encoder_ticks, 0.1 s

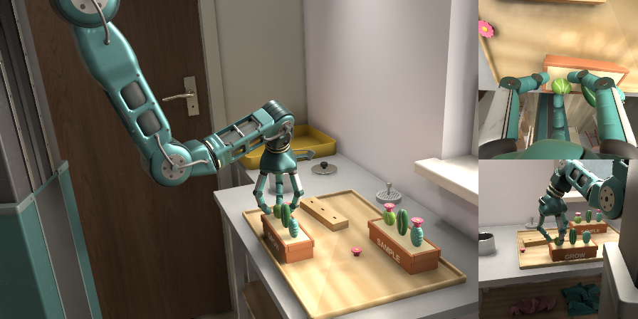R joints -29 11 94 28 -88 127, 394 216 78, -4 -12 -99, -6 -99 12, 38, tips 0 -26 152, 23 13 152, -27 15 152. Torso joints 752. Base. Camera 374 -842 595, -6 94 -34, 100 3 -9
1723,2177,3122,2370,1044,3487,38,0,-26,152,23,13,152,-27,15,152,752,0,0,2048

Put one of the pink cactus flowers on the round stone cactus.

1710,2200,3146,2386,1011,3500,39,0,-28,152,24,14,152,-25,14,153,752,0,0,2048
